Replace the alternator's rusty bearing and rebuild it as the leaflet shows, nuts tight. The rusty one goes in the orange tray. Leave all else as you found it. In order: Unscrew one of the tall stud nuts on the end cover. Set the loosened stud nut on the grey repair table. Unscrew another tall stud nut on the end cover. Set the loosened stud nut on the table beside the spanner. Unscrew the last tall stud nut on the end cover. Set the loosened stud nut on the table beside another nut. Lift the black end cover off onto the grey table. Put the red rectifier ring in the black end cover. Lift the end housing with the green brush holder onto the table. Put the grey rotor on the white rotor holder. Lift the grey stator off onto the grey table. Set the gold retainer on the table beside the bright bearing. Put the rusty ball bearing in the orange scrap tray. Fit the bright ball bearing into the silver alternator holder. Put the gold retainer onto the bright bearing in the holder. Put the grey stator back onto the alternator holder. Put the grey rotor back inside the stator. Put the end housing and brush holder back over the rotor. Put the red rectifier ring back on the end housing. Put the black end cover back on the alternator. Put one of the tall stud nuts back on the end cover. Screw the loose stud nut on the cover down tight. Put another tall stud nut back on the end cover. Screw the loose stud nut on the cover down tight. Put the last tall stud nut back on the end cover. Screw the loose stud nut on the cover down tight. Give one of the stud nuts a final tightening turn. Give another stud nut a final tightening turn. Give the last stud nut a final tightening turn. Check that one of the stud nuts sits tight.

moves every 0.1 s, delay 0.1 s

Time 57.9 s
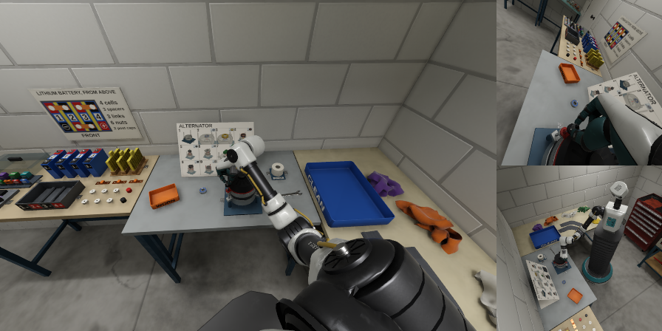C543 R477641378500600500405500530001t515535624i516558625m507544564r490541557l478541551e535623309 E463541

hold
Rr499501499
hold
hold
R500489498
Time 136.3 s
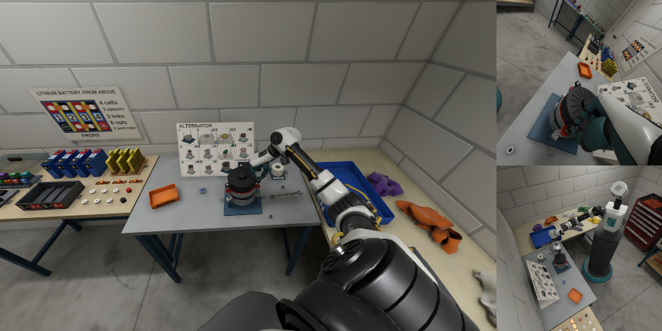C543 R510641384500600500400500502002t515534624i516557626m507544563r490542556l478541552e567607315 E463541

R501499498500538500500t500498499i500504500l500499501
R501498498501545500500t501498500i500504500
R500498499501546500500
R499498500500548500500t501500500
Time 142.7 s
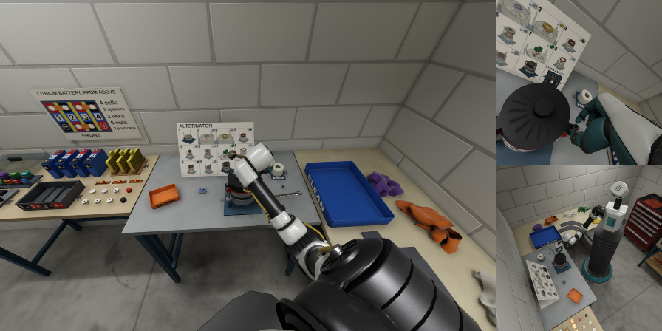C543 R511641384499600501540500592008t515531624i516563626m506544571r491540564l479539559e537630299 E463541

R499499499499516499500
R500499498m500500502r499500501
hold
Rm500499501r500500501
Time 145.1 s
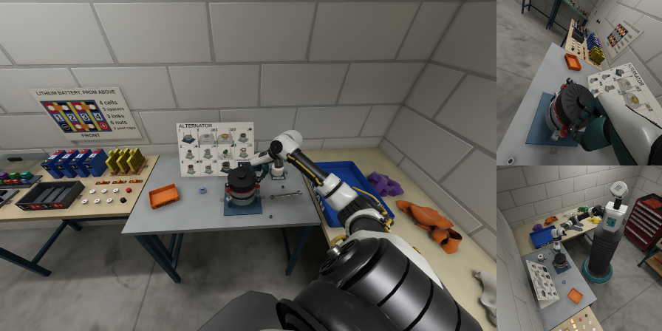C543 R510640384500600500404500527001t515535624i516558626m507545563r490541557l478541552e573606312 E463541

hold
R500498499
hold
R499499499
hold
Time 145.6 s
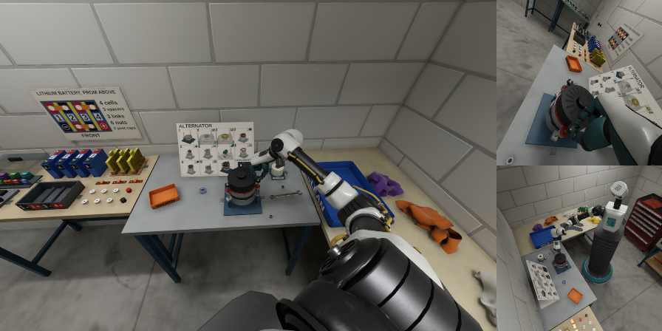C543 R510640384499600500404499527001t515535624i516558626m507545563r490542556l478542551e574605312 E463541

hold
R500490499500499499500
R501483498500496499500
R506482496500491500500
R511488492500487501500
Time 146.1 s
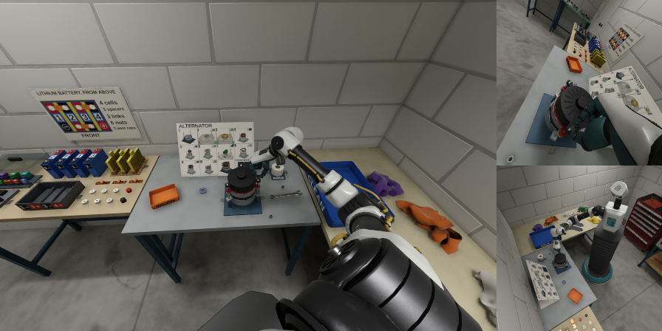C543 R511636384500600500403500523001t515535624i516558626m507545563r490542556l478542551e575602314 E463541

R517500490500483500500
R520512489500481500500
R522525488500481500500
R522533488500483500500
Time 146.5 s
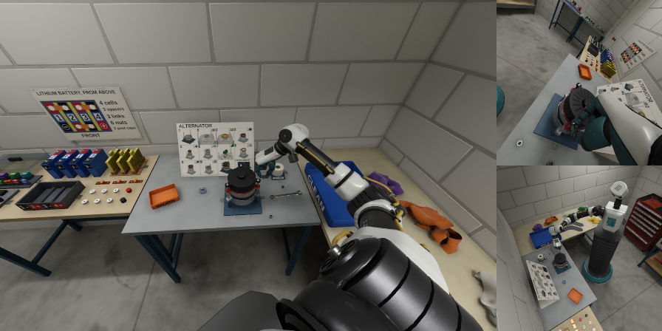C543 R518638381500600500400500500001t515535624i516558626m507545563r490542556l478542551e579598313 E463541

R520542489500488500500
R517547491
R513549492500505500500
R509546494500513499500
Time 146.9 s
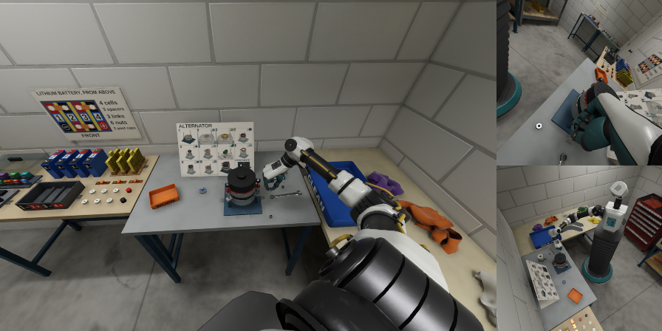C543 R526656377499600500401499487001t515535624i516558626m507545563r490542556l478542551e580602309 E463541

R506540495500517499500
R504533497500518500500
R502527498501518500500
R501523499501517500500
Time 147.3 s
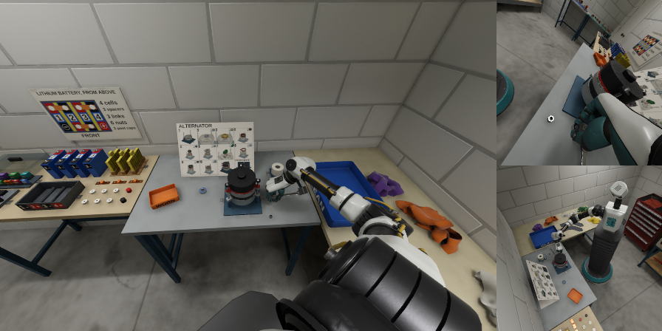C543 R528672376500600500401500510001t515535624i516558626m507545563r490542556l478542551e581608303 E463541

R499520499500514500500
R499516499500511500500
R499513499t504515495r500501499
R499510499
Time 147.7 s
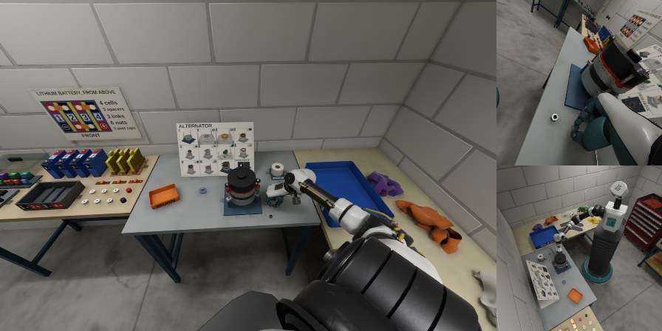C543 R528681375500600500404500528001t515535624i516558626m507545563r490542556l478542551e580612299 E463541

R499506499501501500500
hold
R499499499
Rt501516495
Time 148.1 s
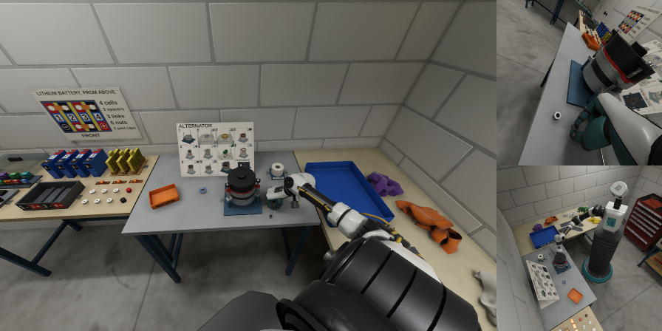C543 R528683375500600501404499529001t517535624i516557625m507545563r490543555l478542551e579613298 E463541

hold
hold
hold
R499499500
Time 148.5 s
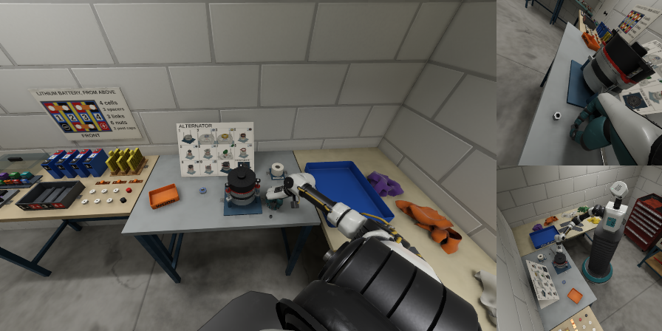C543 R528683376500600501404499529001t517535625i516557625m507545563r490543555l478542551e579613299 E463541

hold
R499499500
hold
Rt500515495
hold
Rt500508498i501492498
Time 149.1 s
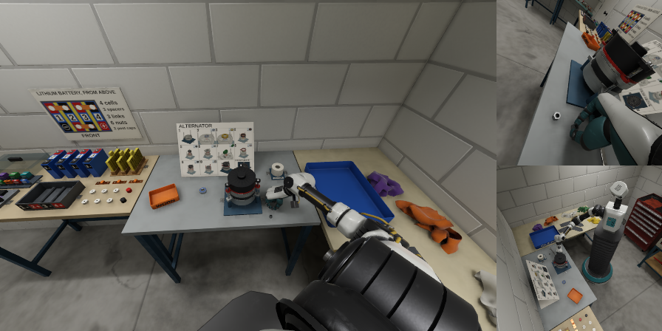C543 R528683376500600501404499529001t516535625i516557625m507545563r490543555l478542551e579613299 E463541

Rt501500500i500499500
Rt501498500i500502500
Rt501496500i500504500
Rt500495499i499506499m500500502r500499502l500499501
